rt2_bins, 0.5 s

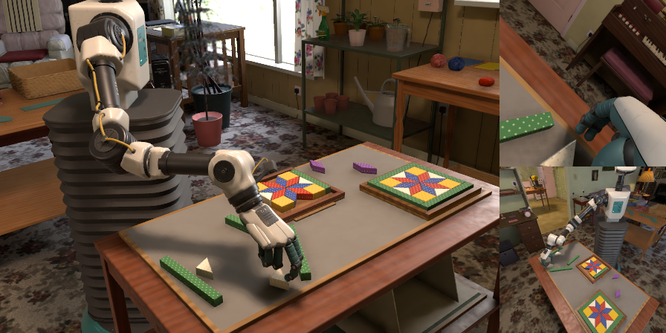R 472 -642 59, 0 0 -100, 77 -64 0, 48, tips 15 15 125, 24 78 125, 7 78 125, -10 40 66, -21 39 59. Base. Camera 486 -1479 656, -7 91 -41, 100 5 -5

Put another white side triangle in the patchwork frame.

0 128 128 113 128 128 128 129 128 128 128 128 128 128 128 128 128 128 128 128 128 128 128 128 128 128
